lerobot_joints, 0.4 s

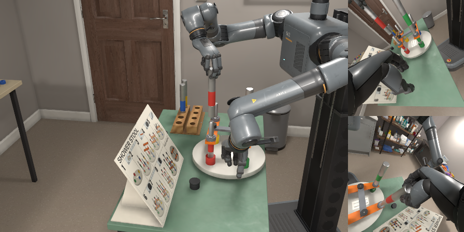R joints 70 31 -38 99 102 -90 -32, 485 69 430, -2 1 -100, -35 94 2, 19, tips 16 29 123, 25 66 125, 6 63 124, -14 42 57. L joints 79 93 -99 92 145 -65 -96, 480 401 232, 0 0 -100, -1 100 0, 49, tips 17 -14 124, 26 -79 125, 6 -80 124, -13 -41 67. Torso joints 713. Base. Camera 800 1314 916, -12 -88 -46, -99 15 -3
{"right_j1.pos": 69.9, "right_j2.pos": 31.3, "right_j3.pos": -38.0, "right_j4.pos": 99.1, "right_j5.pos": 101.7, "right_j6.pos": -89.8, "right_j7.pos": -31.8, "right_grip.pos": 20, "right_thumb_x.pos": 16.2, "right_thumb_y.pos": 28.7, "right_thumb_z.pos": 122.5, "right_index_x.pos": 25.3, "right_index_y.pos": 66.2, "right_index_z.pos": 124.6, "right_middle_x.pos": 5.6, "right_middle_y.pos": 62.8, "right_middle_z.pos": 123.7, "right_ring_x.pos": -13.5, "right_ring_y.pos": 42.4, "right_ring_z.pos": 56.5, "left_j1.pos": 79.0, "left_j2.pos": 93.0, "left_j3.pos": -98.5, "left_j4.pos": 92.2, "left_j5.pos": 144.7, "left_j6.pos": -65.0, "left_j7.pos": -95.9, "left_grip.pos": 51, "left_thumb_x.pos": 16.6, "left_thumb_y.pos": -14.2, "left_thumb_z.pos": 123.6, "left_index_x.pos": 26.5, "left_index_y.pos": -79.3, "left_index_z.pos": 124.9, "left_middle_x.pos": 5.6, "left_middle_y.pos": -79.5, "left_middle_z.pos": 124.3, "left_ring_x.pos": -13.1, "left_ring_y.pos": -40.6, "left_ring_z.pos": 66.8, "t1.pos": 713.4, "forward.pos": 0.0, "left.pos": 0.0, "turn_left.pos": 0.0}

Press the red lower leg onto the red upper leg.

{"right_j1.pos": 69.1, "right_j2.pos": 30.9, "right_j3.pos": -38.8, "right_j4.pos": 99.3, "right_j5.pos": 100.7, "right_j6.pos": -89.0, "right_j7.pos": -32.3, "right_grip.pos": 5, "right_thumb_x.pos": 21.0, "right_thumb_y.pos": 57.7, "right_thumb_z.pos": 110.6, "right_index_x.pos": 23.3, "right_index_y.pos": 47.2, "right_index_z.pos": 117.5, "right_middle_x.pos": 5.6, "right_middle_y.pos": 49.8, "right_middle_z.pos": 117.7, "right_ring_x.pos": -13.3, "right_ring_y.pos": 41.6, "right_ring_z.pos": 57.0, "left_j1.pos": 79.0, "left_j2.pos": 93.0, "left_j3.pos": -98.5, "left_j4.pos": 92.2, "left_j5.pos": 144.7, "left_j6.pos": -65.0, "left_j7.pos": -95.9, "left_grip.pos": 51, "left_thumb_x.pos": 16.8, "left_thumb_y.pos": -14.4, "left_thumb_z.pos": 123.5, "left_index_x.pos": 26.4, "left_index_y.pos": -79.0, "left_index_z.pos": 125.0, "left_middle_x.pos": 5.6, "left_middle_y.pos": -79.6, "left_middle_z.pos": 124.2, "left_ring_x.pos": -13.4, "left_ring_y.pos": -40.4, "left_ring_z.pos": 66.5, "t1.pos": 713.4, "forward.pos": 0.0, "left.pos": 0.0, "turn_left.pos": 0.0}
